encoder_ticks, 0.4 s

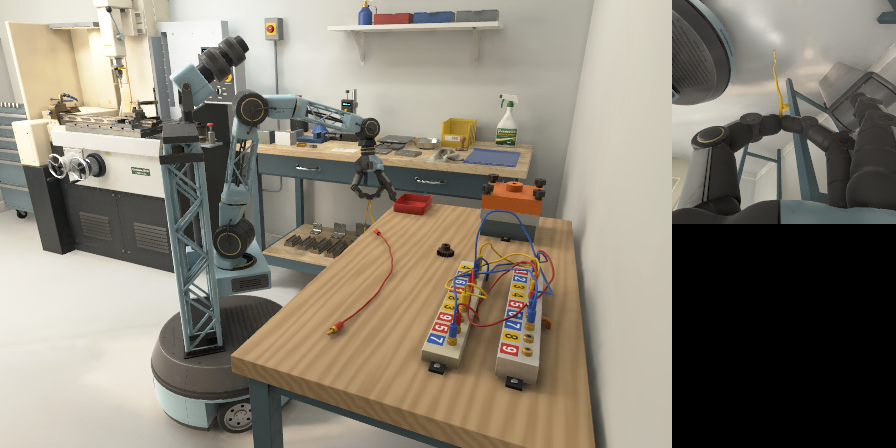R joints 25 6 25 102 -13 73 18, 604 -66 814, 1 -18 -98, 97 -24 5, 0, tips 0 -14 158, 30 95 177, 0 4 162, -30 95 177. Torso joints 50. Base. Camera -103 -1674 1350, 31 89 -35, 94 -33 0
2330,2114,2331,3210,1898,2873,2252,0,0,-14,158,30,95,177,0,4,162,-30,95,177,50,0,0,2048

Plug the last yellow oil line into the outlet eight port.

2330,2116,2331,3207,1897,2876,2253,0,0,-10,155,30,94,176,0,-7,155,-30,94,177,50,0,0,2048
